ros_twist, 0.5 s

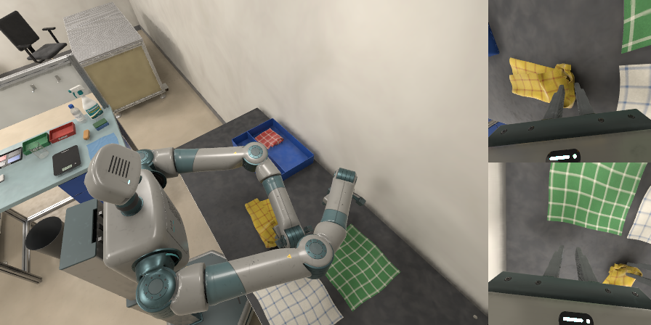R 741 -87 94, -6 -2 -100, -97 -25 7, 30. L 486 -82 33, -6 37 -93, 17 -91 -38, 26. Base. Camera 320 -497 1150, 12 63 -77, 93 -35 -13

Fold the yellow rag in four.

right_twist: {linear: {x: 0.000, y: 0.000, z: 0.000}, angular: {x: 0.00, y: 0.00, z: 0.00}}
right_gripper: {position: 0.030}
left_twist: {linear: {x: 0.010, y: -0.050, z: 0.009}, angular: {x: -0.09, y: -0.01, z: 0.00}}
left_gripper: {position: 0.026}
cmd_vel: {linear: {x: 0.000, y: 0.000}, angular: {z: 0.000}}
